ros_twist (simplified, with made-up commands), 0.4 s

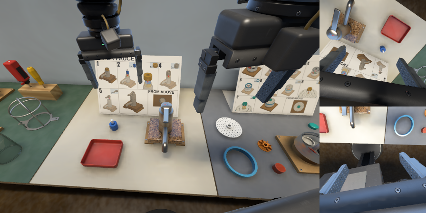R 267 -170 392, 0 0 -100, 0 -100 0, 110. L 455 36 330, 0 0 -100, 0 100 0, 110. Base. Camera 129 -16 541, 69 -14 -71, -20 -98 0

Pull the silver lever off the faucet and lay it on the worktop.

right_twist: {linear: {x: 0.000, y: 0.000, z: 0.000}, angular: {x: 0.00, y: 0.00, z: 0.00}}
right_gripper: {position: 0.110}
left_twist: {linear: {x: 0.000, y: 0.000, z: 0.000}, angular: {x: 0.00, y: 0.00, z: 0.00}}
left_gripper: {position: 0.110}
cmd_vel: {linear: {x: -0.084, y: 0.004}, angular: {z: -0.284}}
